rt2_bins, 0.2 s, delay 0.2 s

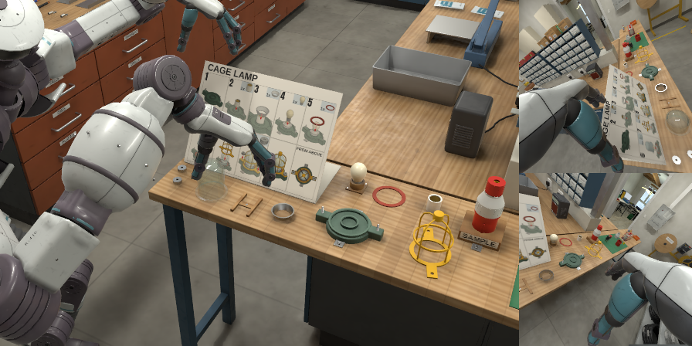R 686 -238 298, 0 0 -100, 100 0 0, 119, tips 21 -14 152, 34 130 154, 9 130 155. L 580 263 343, 0 0 -100, -100 0 0, 119, tips 22 14 152, 34 -129 154, 9 -130 154. Base. Camera 795 -1192 1021, -4 80 -60, 100 5 -1

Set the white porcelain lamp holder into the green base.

0 128 128 128 128 128 128 0 128 128 128 128 128 128 128 128 128 128 128 128 128 128 128 0 128 128 128 128 128 128 128 128 128 132 107 134
